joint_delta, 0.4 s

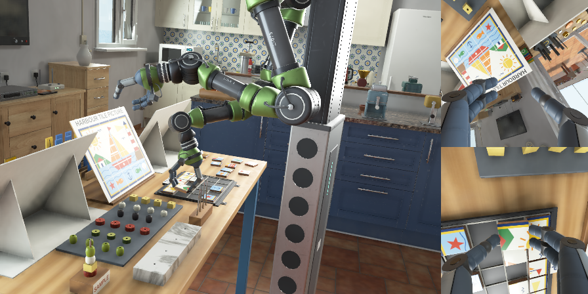R joints -46 5 73 18 -102 36, 327 57 43, 17 3 -98, 97 16 18, 45, tips 0 -32 145, 12 30 146, -12 30 146. L joints -3 -35 141 -51 -45 -89, 433 264 366, 75 -3 -66, 39 82 42, 53, tips 0 36 145, 12 -35 147, -12 -34 146. Torso joints 813. Base. Camera -377 1320 588, 40 -88 -26, -90 -43 9

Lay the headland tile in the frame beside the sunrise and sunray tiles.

R501513452496528491485t500502500i500498500m500499500 L500500500500500500501t500500500i500499499m500500500 B500500500
